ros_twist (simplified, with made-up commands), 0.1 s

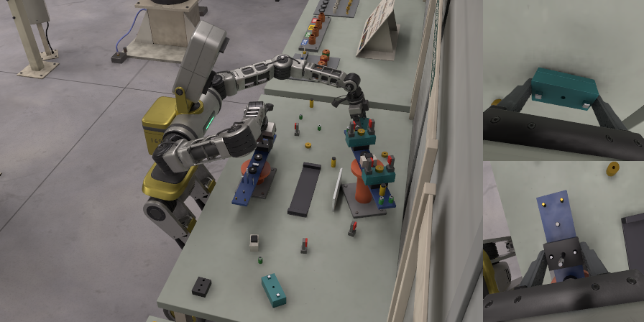R 283 94 959, 0 29 -96, 100 0 0, 56. L 627 406 886, 29 0 -96, 1 100 0, 96. Base. Camera 743 -1414 2206, -26 72 -64, 95 30 -5

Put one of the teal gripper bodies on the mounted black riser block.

right_twist: {linear: {x: 0.000, y: 0.000, z: -0.028}, angular: {x: 0.00, y: 0.00, z: 0.00}}
right_gripper: {position: 0.046}
left_twist: {linear: {x: -0.082, y: -0.076, z: 0.216}, angular: {x: 0.00, y: 0.01, z: -0.38}}
left_gripper: {position: 0.086}
cmd_vel: {linear: {x: 0.000, y: 0.000}, angular: {z: 0.00}}
